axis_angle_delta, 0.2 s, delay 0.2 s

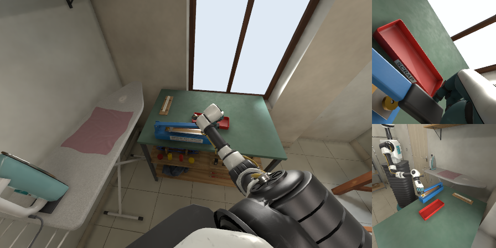R 460 -528 153, -20 -23 -95, 76 -65 0, 20, tips 15 21 124, 16 67 125, 6 45 62, -10 42 56, -22 42 51. Base. Head -33 46. Camera 60 -48 792, 58 -37 -72, -54 -84 0

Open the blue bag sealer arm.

position: 0.9 1.1 7.3; rotation: 0.76 -0.65 0.01 12.2; gripper: 0.5; thumb: 0.2 2.5 -0.8; index: 0.3 -2.6 -1.0; middle: 0.0 0.0 0.0; ring: 0.0 0.1 -0.1; little: 0.1 0.0 0.0
base: 0.0 0.0 0.0
